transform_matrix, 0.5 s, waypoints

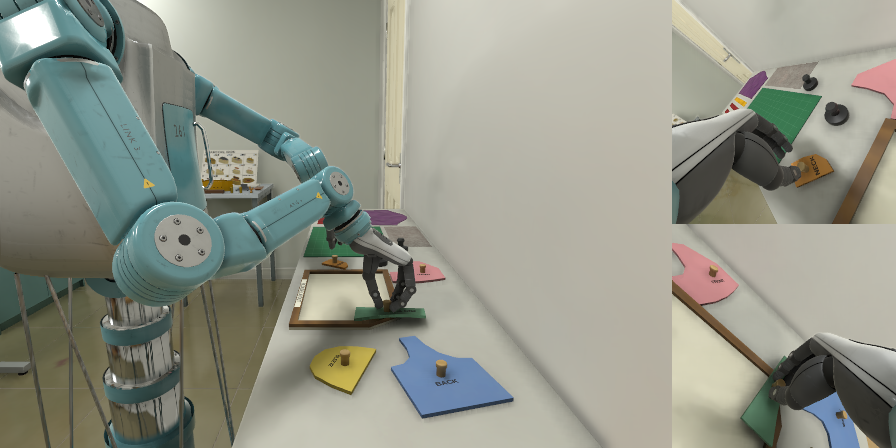R 474 -136 35, 0 -1 -100, 99 -15 0, 9, tips 15 33 124, 21 56 126, 4 57 125. L 421 174 62, 0 0 -100, -48 -88 0, 24, tips 15 -28 124, 21 -66 126, 4 -66 125. Base. Camera 308 -752 319, 12 97 -22, 99 -13 -1
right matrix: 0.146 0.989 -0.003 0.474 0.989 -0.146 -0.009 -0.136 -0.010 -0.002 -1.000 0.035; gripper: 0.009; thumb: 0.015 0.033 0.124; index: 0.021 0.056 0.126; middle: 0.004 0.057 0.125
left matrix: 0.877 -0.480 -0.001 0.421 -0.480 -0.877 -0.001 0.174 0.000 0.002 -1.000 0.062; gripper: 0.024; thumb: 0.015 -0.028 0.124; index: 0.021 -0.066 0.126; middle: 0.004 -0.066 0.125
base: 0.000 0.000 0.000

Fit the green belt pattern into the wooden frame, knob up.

right matrix: 0.146 0.989 -0.003 0.469 0.989 -0.146 -0.009 -0.136 -0.009 -0.001 -1.000 0.060; gripper: 0.000; thumb: 0.015 0.036 0.124; index: 0.021 0.054 0.126
left matrix: 0.877 -0.480 -0.001 0.421 -0.480 -0.877 -0.001 0.175 0.000 0.002 -1.000 0.062; thumb: 0.015 -0.027 0.124; middle: 0.004 -0.067 0.125
base: 0.000 0.000 -0.001
